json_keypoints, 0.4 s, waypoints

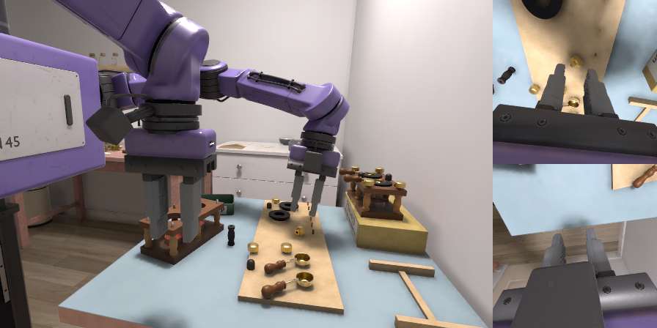R 409 -114 116, 0 0 -100, 100 -6 0, 31. L 590 120 69, -14 -16 -98, 98 -16 -12, 28. Base. Camera 535 -414 263, -12 97 -20, 99 13 2
{"right": {"points": [409.1, -113.6, 236.3, 383.7, -112.2, 116.3, 434.6, -115.1, 116.3]}, "left": {"points": [607.2, 138.9, 185.8, 613.3, 116.0, 65.8, 566.3, 123.8, 71.5]}, "base": [0.0, 0.0, 0.000]}

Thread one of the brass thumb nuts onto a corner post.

{"right": {"points": [409.1, -113.8, 236.2, 383.7, -112.4, 116.2, 434.6, -115.2, 116.2]}, "left": {"points": [612.7, 145.0, 177.3, 608.0, 104.6, 61.9, 570.4, 134.4, 63.0]}}
